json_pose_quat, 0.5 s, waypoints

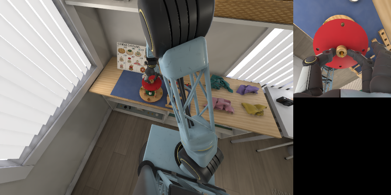R 582 328 214, 4 -4 -100, 71 -70 6, 30, tips 0 -29 175, 30 95 176, 0 24 178, -30 95 176. Base. Camera 5 221 899, 49 13 -86, 26 -96 0
{"arm": {"position": [0.582, 0.328, 0.214], "rotation": [0.025, 0.922, 0.386, 0.014], "gripper": 0.030, "thumb": [0.000, -0.029, 0.175], "index": [0.030, 0.095, 0.176], "middle": [0.000, 0.024, 0.178], "ring": [-0.030, 0.095, 0.176]}, "base": [0.000, 0.000, 0.000]}

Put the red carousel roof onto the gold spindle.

{"arm": {"position": [0.582, 0.328, 0.203], "rotation": [0.025, 0.922, 0.387, 0.014], "gripper": 0.015, "thumb": [0.000, -0.009, 0.168], "index": [0.030, 0.095, 0.175], "middle": [0.000, -0.006, 0.165]}}
